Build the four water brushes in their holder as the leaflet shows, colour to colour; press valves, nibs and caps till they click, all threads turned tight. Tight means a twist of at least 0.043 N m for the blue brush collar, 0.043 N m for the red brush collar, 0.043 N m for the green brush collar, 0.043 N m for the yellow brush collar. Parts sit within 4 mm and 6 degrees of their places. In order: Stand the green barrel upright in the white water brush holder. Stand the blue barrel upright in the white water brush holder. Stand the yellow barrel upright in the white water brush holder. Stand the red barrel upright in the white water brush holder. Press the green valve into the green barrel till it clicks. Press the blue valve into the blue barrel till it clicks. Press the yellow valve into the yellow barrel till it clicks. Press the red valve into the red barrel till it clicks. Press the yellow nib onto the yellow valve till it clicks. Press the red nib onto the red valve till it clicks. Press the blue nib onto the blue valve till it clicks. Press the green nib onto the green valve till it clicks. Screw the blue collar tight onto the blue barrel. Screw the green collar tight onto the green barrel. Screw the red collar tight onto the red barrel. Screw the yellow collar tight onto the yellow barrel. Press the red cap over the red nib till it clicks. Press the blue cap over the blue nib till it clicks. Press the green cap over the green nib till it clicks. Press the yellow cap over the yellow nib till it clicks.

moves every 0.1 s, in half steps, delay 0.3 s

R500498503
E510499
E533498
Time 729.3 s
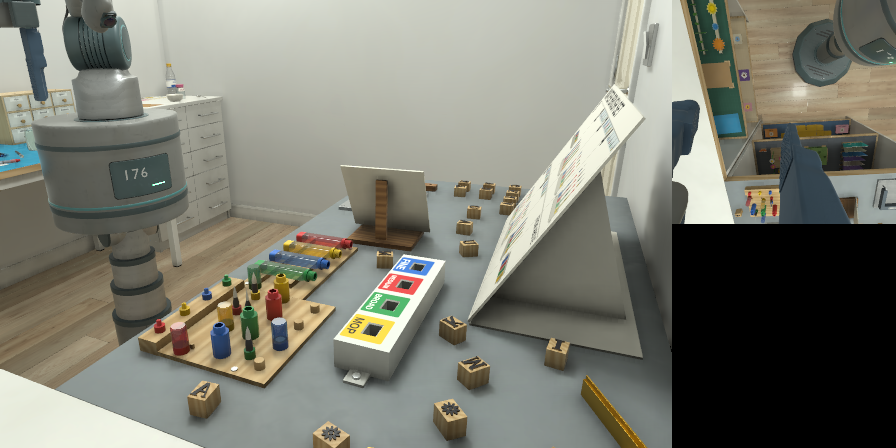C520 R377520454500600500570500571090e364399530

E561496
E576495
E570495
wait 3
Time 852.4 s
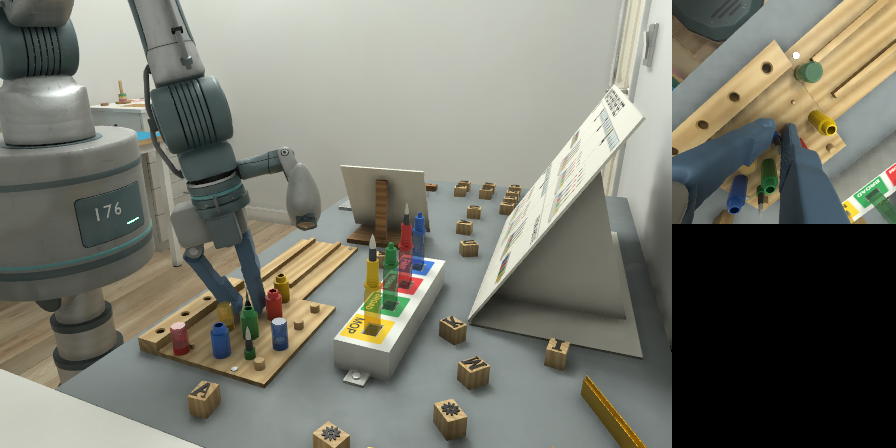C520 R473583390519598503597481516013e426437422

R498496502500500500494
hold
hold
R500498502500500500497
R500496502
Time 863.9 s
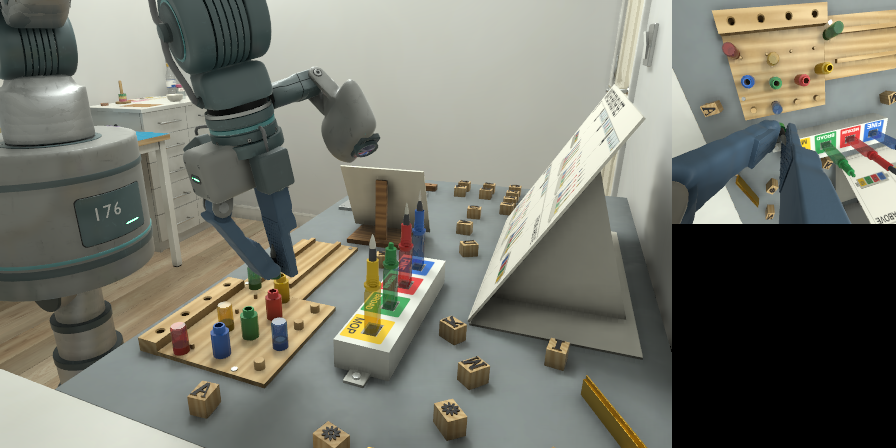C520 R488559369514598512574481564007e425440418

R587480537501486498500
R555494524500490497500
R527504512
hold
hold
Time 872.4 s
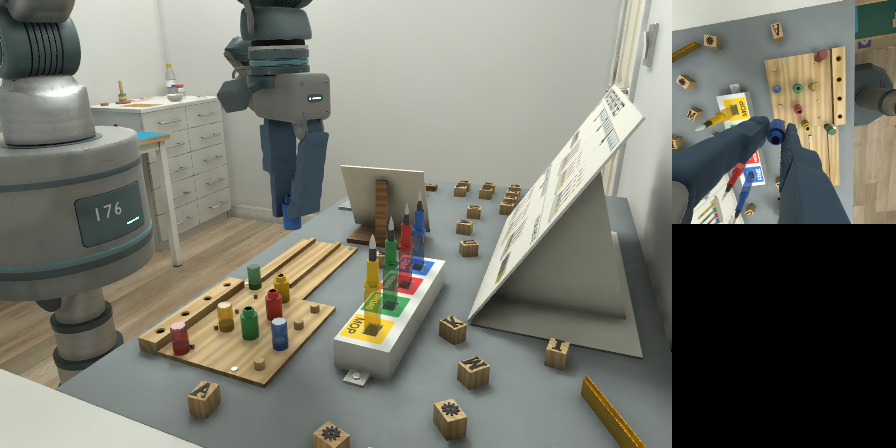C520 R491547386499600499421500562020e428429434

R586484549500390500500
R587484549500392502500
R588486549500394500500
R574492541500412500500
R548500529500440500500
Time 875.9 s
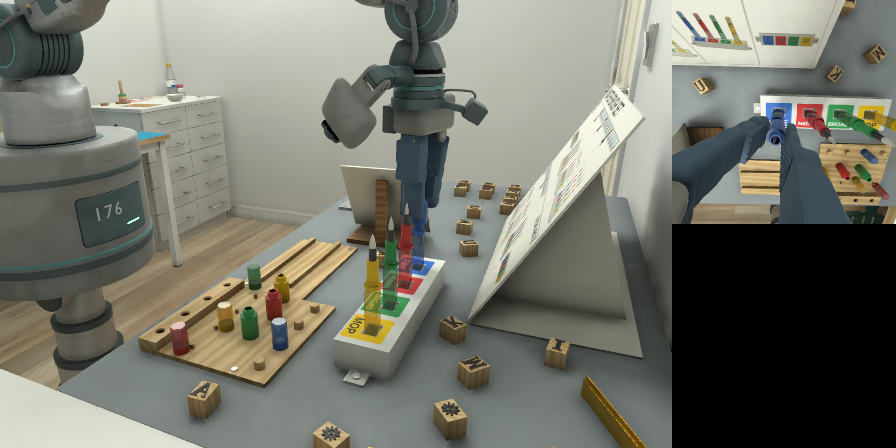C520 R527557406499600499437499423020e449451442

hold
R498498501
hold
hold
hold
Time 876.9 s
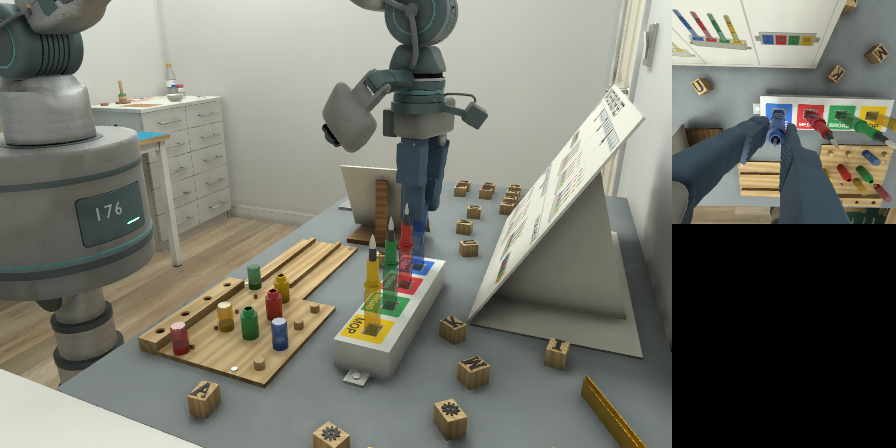C520 R527558406499600499436498423020e449451442

R496500511502612501500
R498500512502616501500
R499500510502616500500
R501500510502614500500
R503498510502614501500
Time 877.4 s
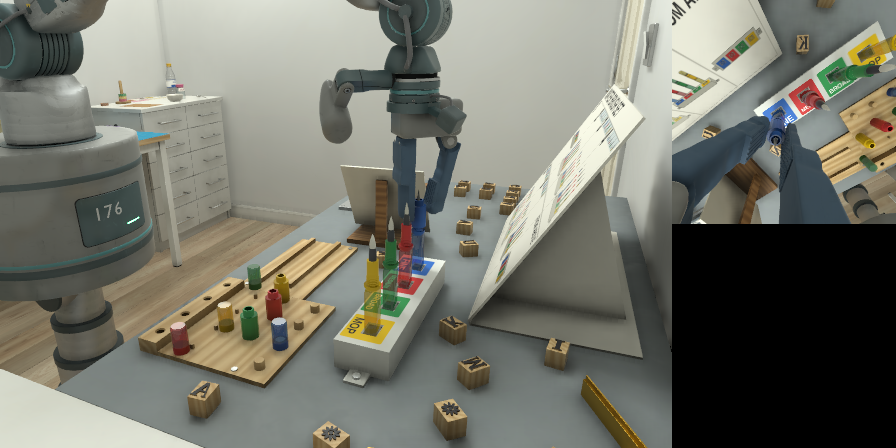C520 R526558408500600500400500497020e448449442

R505498509503616501500
R507500505501616502500
R508500503502614501500
R508500502502614501500
R508500500501614498500
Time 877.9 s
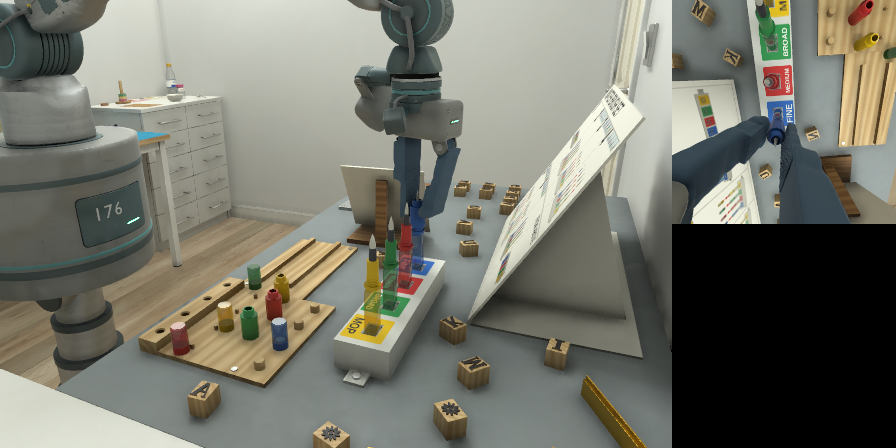C520 R527558410500600501437499578020e449449443

R508500498500616500500
R506498497500616500500
R504498494500616500500
R502498492500614500500
R502498490500614500500
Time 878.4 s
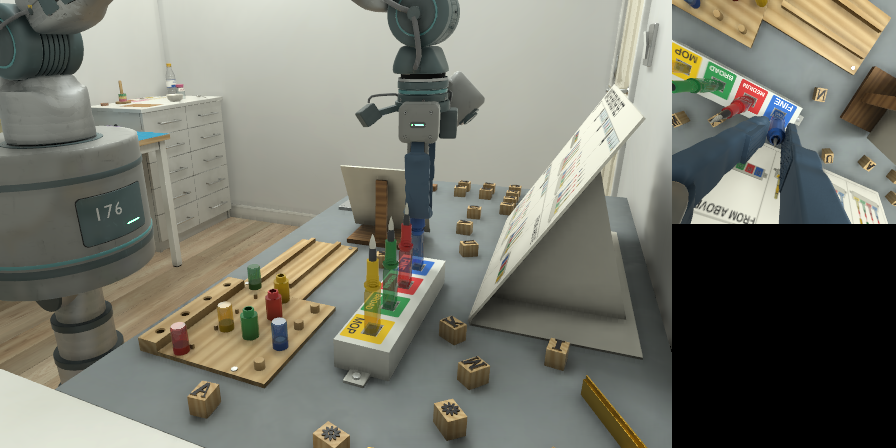C520 R530558410501600502543498590020e450452443

R499498490500614500500
R497498490500616500500
R496498491500616502500
R494498490500614502500
R492498492500614502500
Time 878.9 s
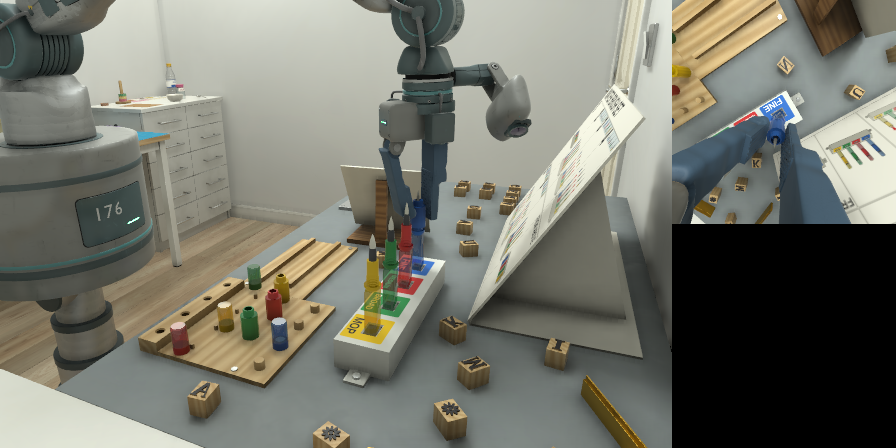C520 R531558408502600501598498521020e450453442

R489498494501616502500
R488498497501616502500
R487498496501614501500
R487498499502612501500
R487498500501598503500
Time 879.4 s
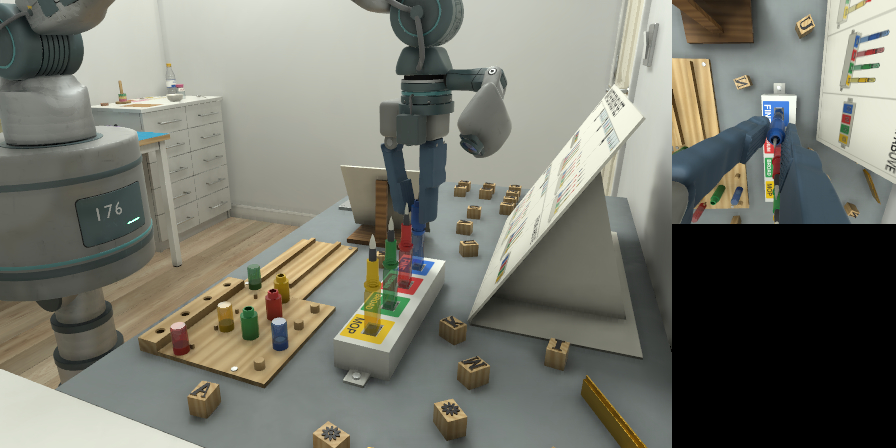C520 R530559405501600499569499428020e450453441

R490498503500580502500
R494498502500546502500
hold
R498498500500502500500
hold
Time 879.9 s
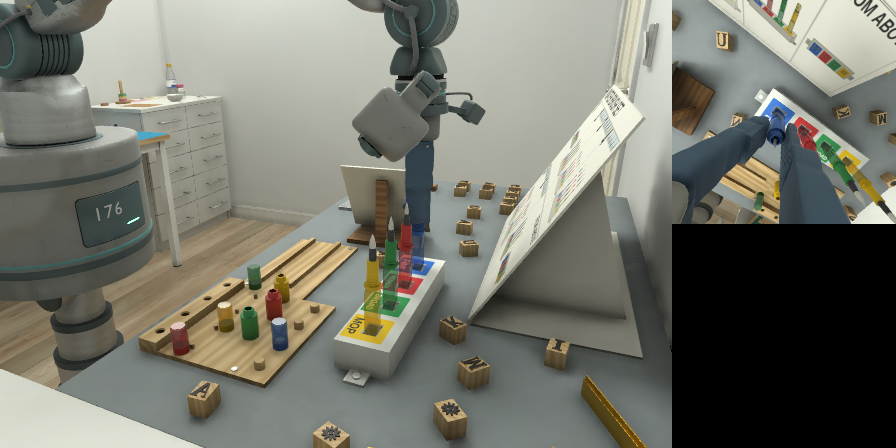C520 R527559405500600499481499402020e449451441

hold
R498498500500500500510
R498498500500496500506
R500498498500480500500
R501496496500460500500
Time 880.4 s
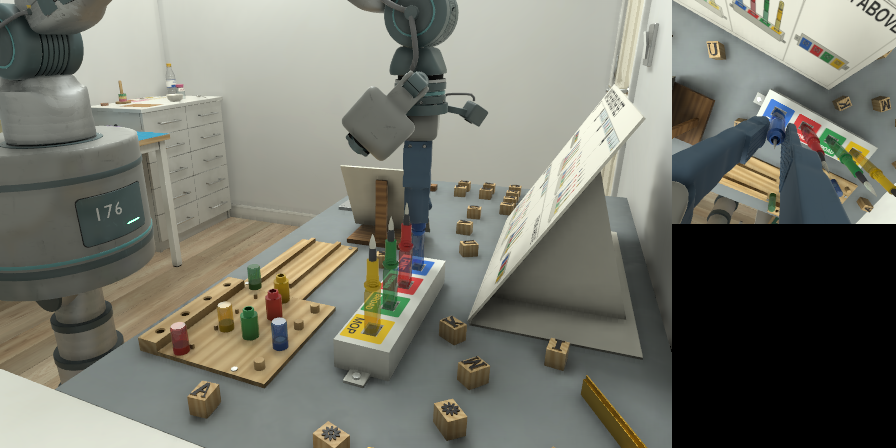C520 R527559405500600499478499402020e449451441

R505496495500428498500
R508496499498402498500
R510498505498388498500
R510498509498386500500
R509498509498384499500
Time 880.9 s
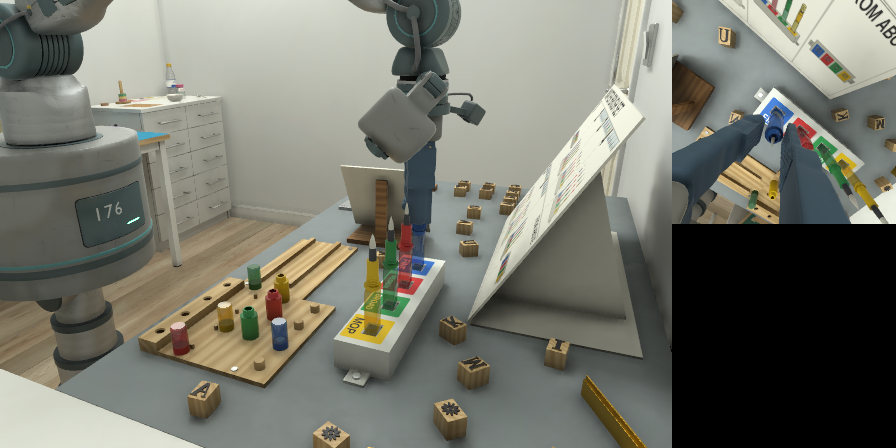C520 R528559404500600499515499401026e450453441

R507496510498384499500
R505496512499384499500
R503498512500386500500
R501498515500386500500
R498498514500384500500
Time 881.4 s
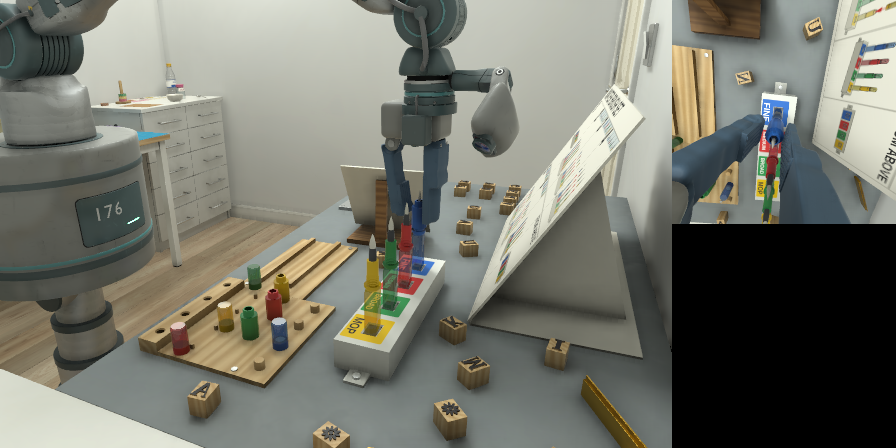C520 R531559406501600499588499452026e451454441

R493496515500384498500
R490496514499384498500
R490496510498386499500
R489498509500386500500
R486498505500384500500
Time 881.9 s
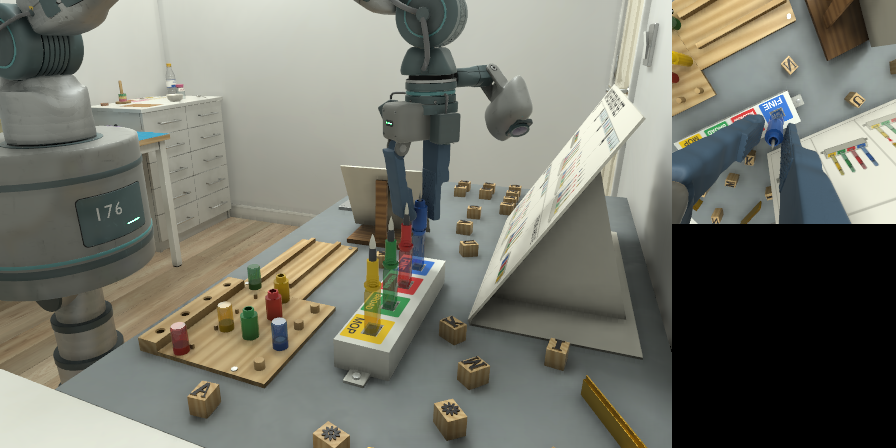C520 R531559409501600501587499550026e451453443

R484498504500384500500
R484496502500384500500
R484498501498386500500
R485498495498386500500
R485496494500386500500
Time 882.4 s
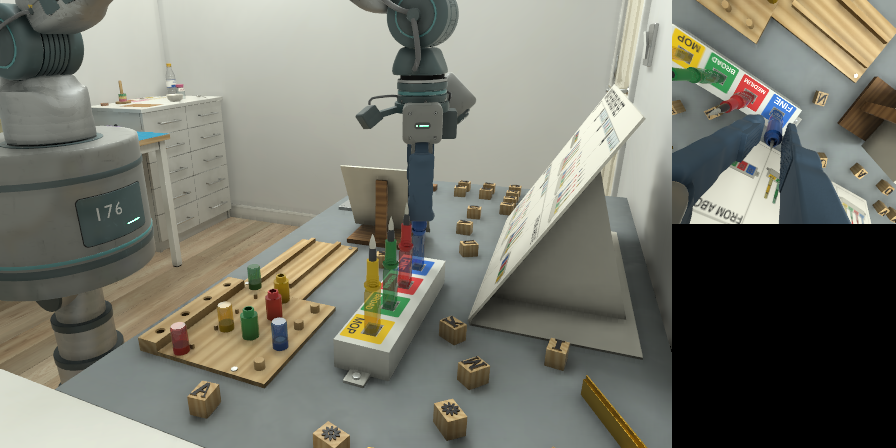C520 R528559411501600501492499600026e449450443

R491496492500396500500
R496498493500412500500
R498498494500446500500
hold
hold
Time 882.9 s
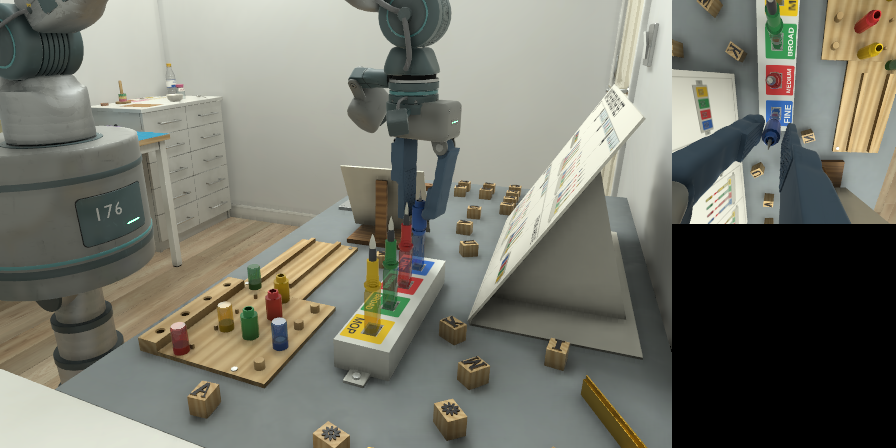C520 R526559409500600501413499550026e449449443

hold
R498498501498502501490
R498498501498506501500
R500498504500528500500
R500498506500556500500
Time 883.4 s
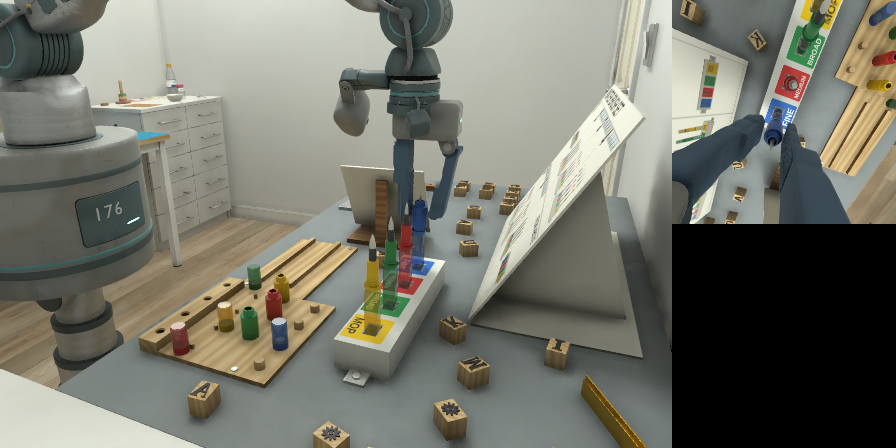C520 R526559409499600501407499535026e449449442

R504498507500584500500
R506498506500604500500
R507498505501612499494
R508498503501614498500
R508498502501614498500
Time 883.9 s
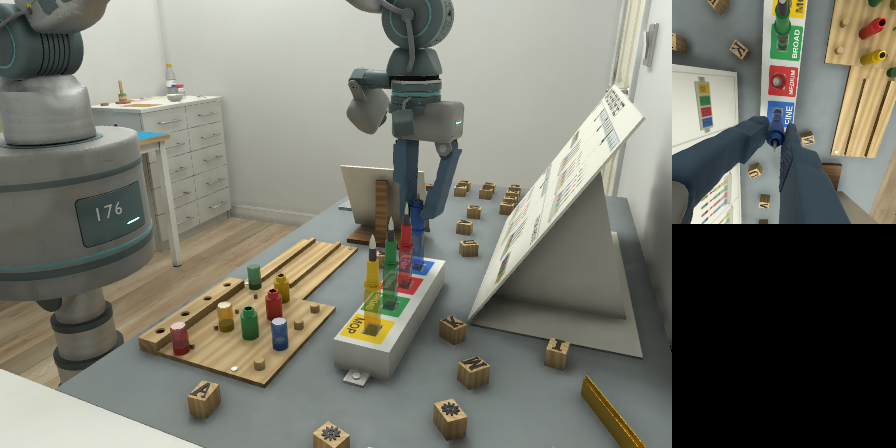C520 R527559409499600501425499566020e449450443

R508498500500616500500
R508498498500614500500
R507498495500614500500
R504498494500614500500
R502498492500616500500
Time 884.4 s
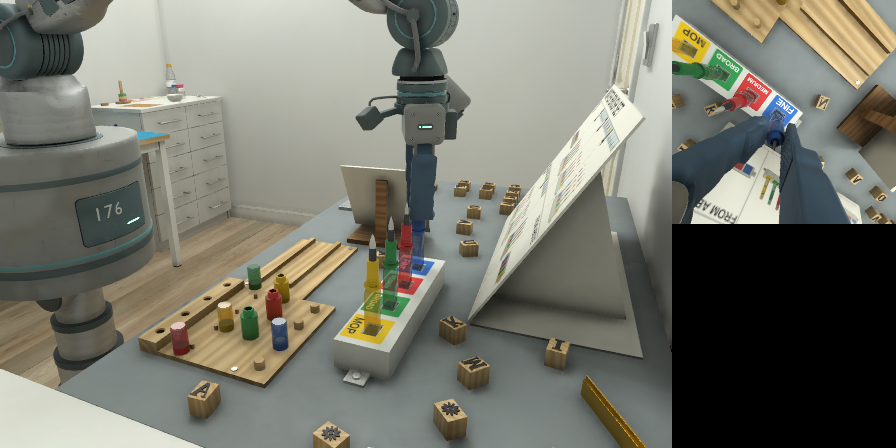C520 R529559410500600501516499599020e450451443

R501498490500614500500
R499498490500614500500
R497498490500614500500
R493498491500616500500
R492498490500614502500
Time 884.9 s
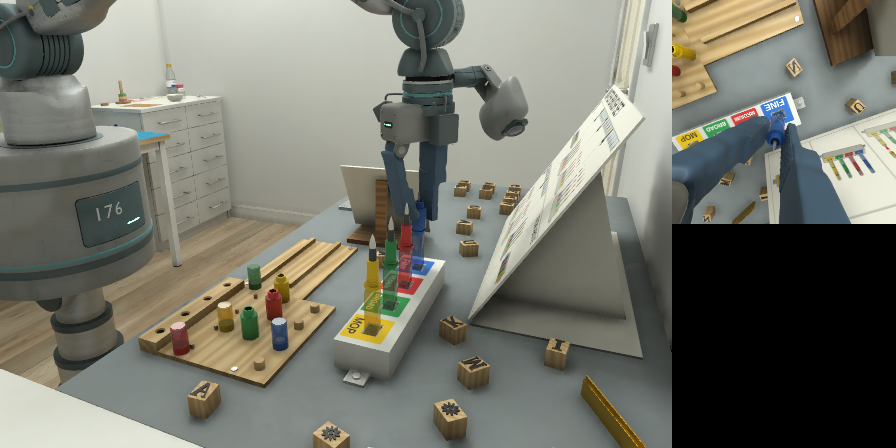C520 R531559408501600501596498529020e451453442

R490498492500614502500
R490498494501614502500
R489498496500616503500
R487498497500614503500
R487498499500612500500
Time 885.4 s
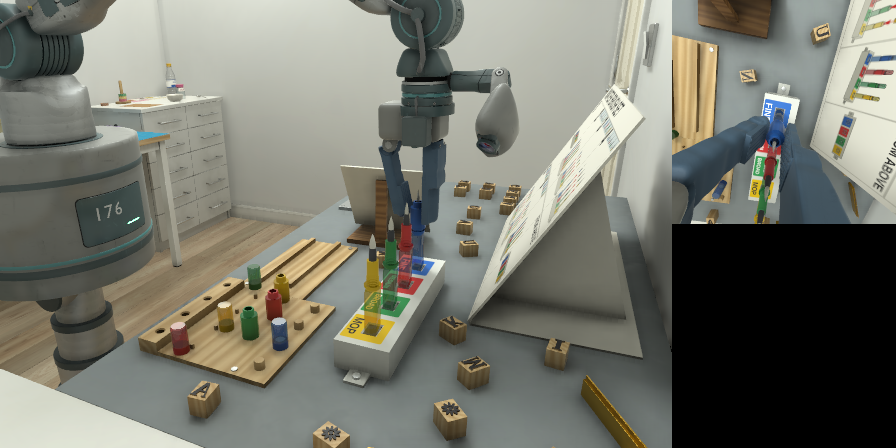C520 R530559406502600500581499442020e450453441

R487498500500598500500
R490498503500580500500
R492498502500546502500
R496496501500518502500
R496496501
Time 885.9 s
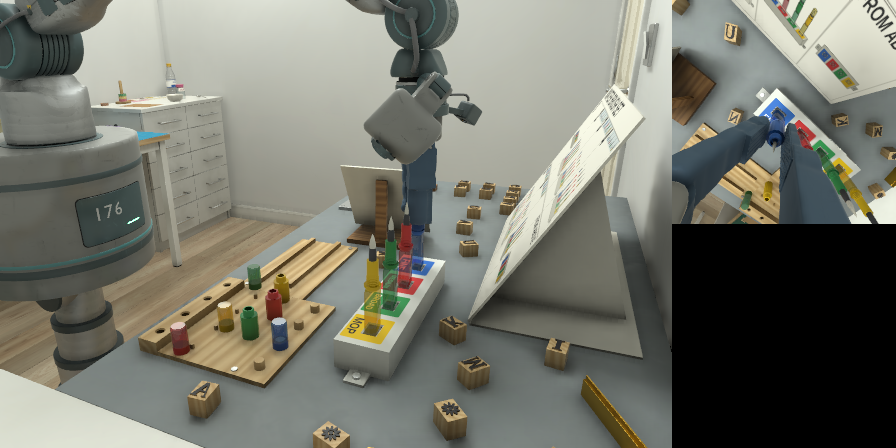C520 R528559405500600499491499400020e449451441

hold
R498498500500500498510
R498496500500498500506
R498496500500494500500
R500498498498480500500
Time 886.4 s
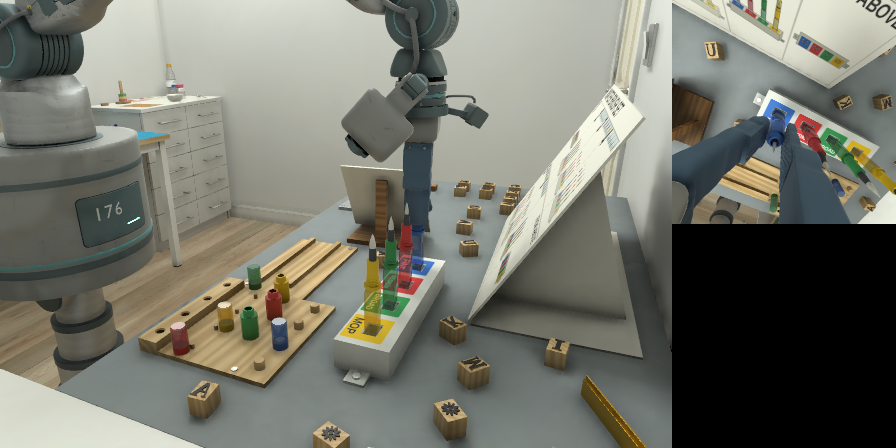C520 R527559405499600499477499403020e449452441

R501498496498460499500
R506496497500428498500
R508496499500402500500
R510498502498388500500
R511498507498384500500
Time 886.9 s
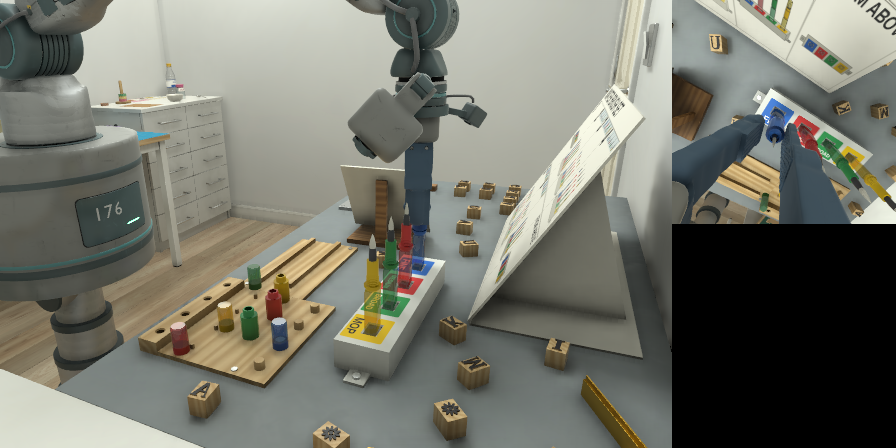C520 R528559404500600498496498400026e449452441

R509496509498384499500
R507496510500384500500
R505498512500384500500
R504498514500384500500
R501498515499384498500
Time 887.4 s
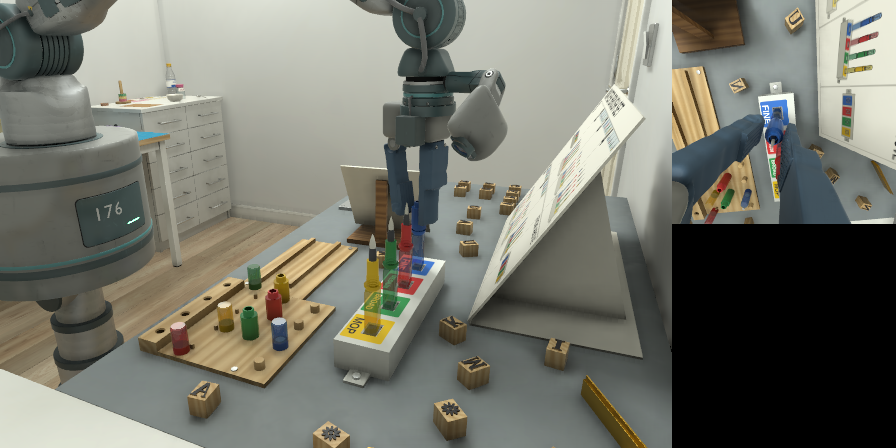C520 R531559405501600499576499434026e451454441

R496496515500386498500
R493496513500386500500
R492496512500384500500
R492498511498384499500
R488498511498384499500
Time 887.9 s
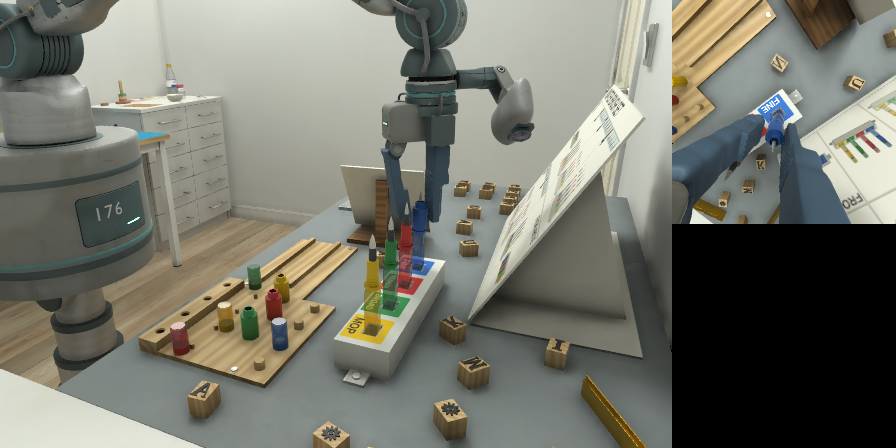C520 R531559408501600500592499540026e451453443

R485496507500384500500
R484498503500384500500
R484498500500386500500
R484498501498386500500
R486496498498384502500
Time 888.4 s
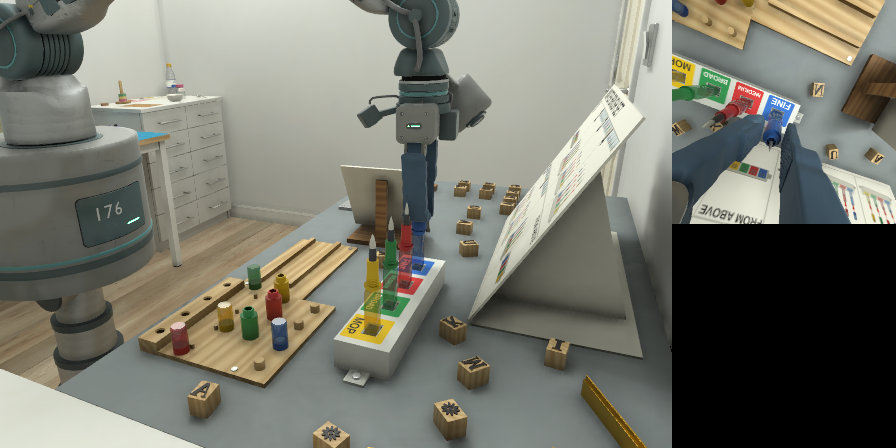C520 R529559411501600501513499599026e450450443

R487496495499386502500
R491498492500396500500
R494498492500412500500
R498498494500446500500
hold
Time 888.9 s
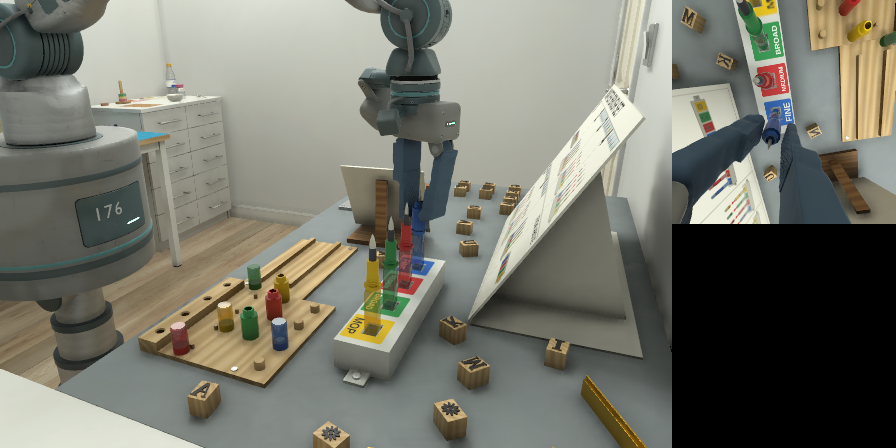C520 R526559410500600501429499570026e449449443

hold
R496496501498500501500
hold
hold
R498498501500502500490
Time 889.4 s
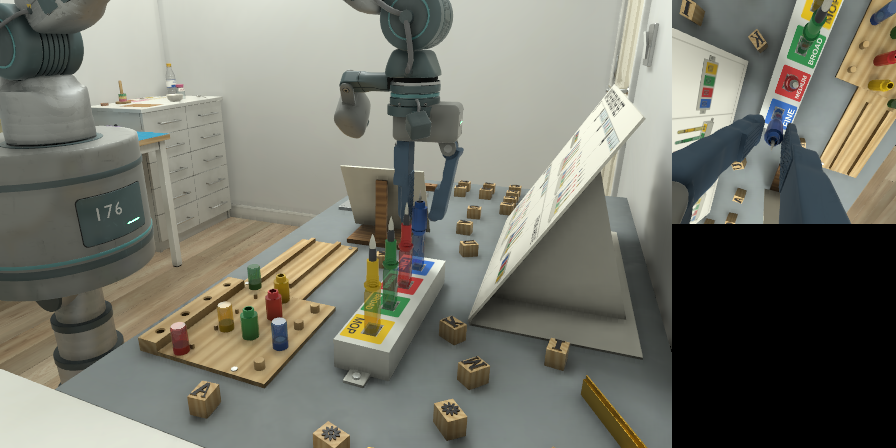C520 R526559409499600501407499536026e449450442

R500498500502506499500
R501498502502528499500
R502496504500556500500
R503498507500584500500
R504498507500602500500
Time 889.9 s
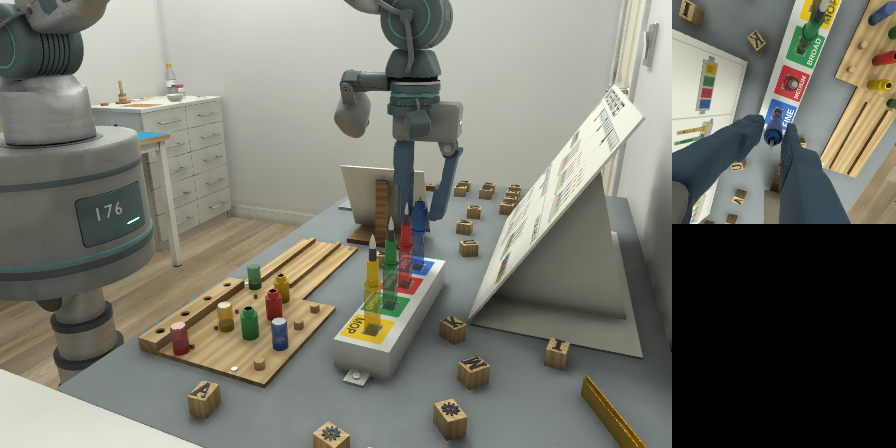C520 R526559409499600501407499537025e449450443

R505498506501612499494
R506496505501614498500
R508496502500614500500
R508498500500614500500
R508498498502616500500
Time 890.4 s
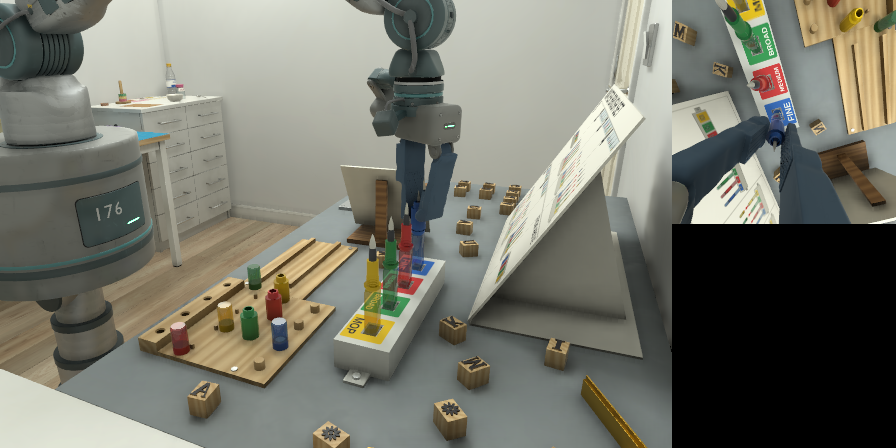C520 R528559410500600501465499594020e450450443

R505498495502616498500
R503498492500614500500
R504496492500614500500
R503498491500614500500
R499498490500614500500
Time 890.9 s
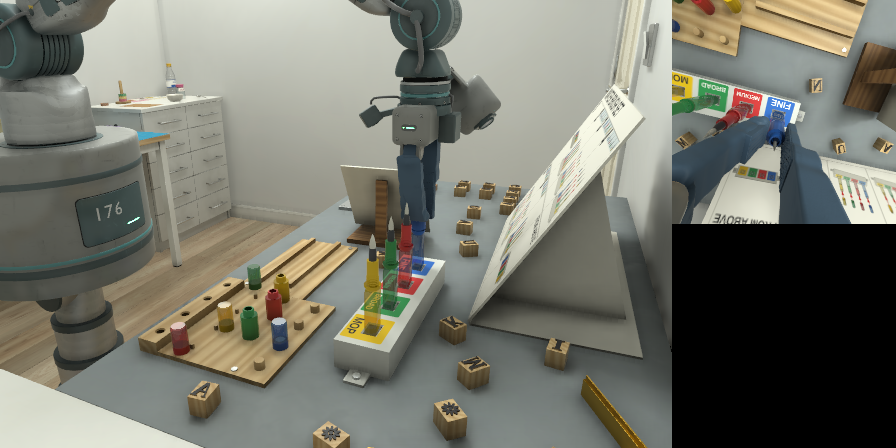C520 R530559409501600501562498579020e450452443

R497498490500614500500
R495496491500614500500
R494496490500614500500
R492496492500614500500
R490498493501614502500
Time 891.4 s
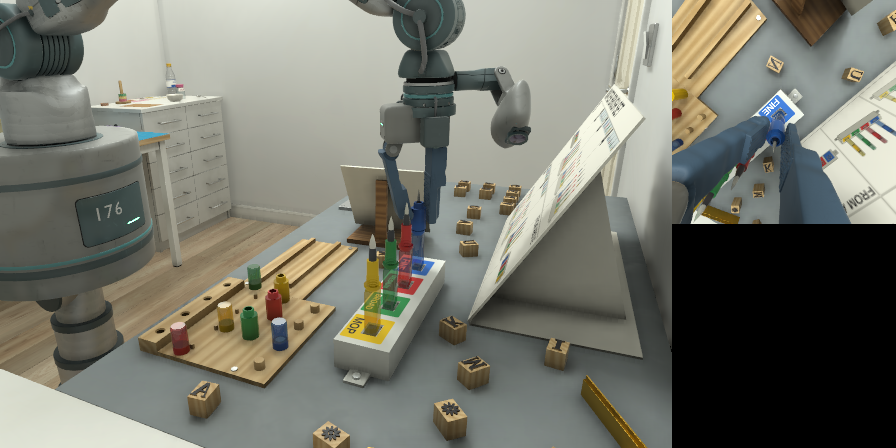C520 R531560407501600500599499489020e451453442

R488498494501614502500
R487498496501614501500
R487498499500612500500
R487496502499598502500
R490496503500580502500
